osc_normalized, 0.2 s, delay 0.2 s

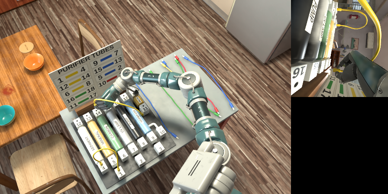R 661 -238 917, 74 41 -53, -40 91 15, 2, tips 13 33 124, 16 55 125, 6 45 63, -10 43 56, -22 42 51. Base. Camera 131 190 2092, 25 -43 -87, -87 -49 -1

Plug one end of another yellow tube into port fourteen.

[0.001, -0.004, 0.001, -0.007, 0.013, -0.007, 1.00, 0.000, 0.000, 0.000, 0.000, 0.000, 0.000, 0.000, 0.000, 0.000, 0.000, 0.000, 0.000, 0.000, 0.000, 0.000, 0.000, 0.000, 0.000]
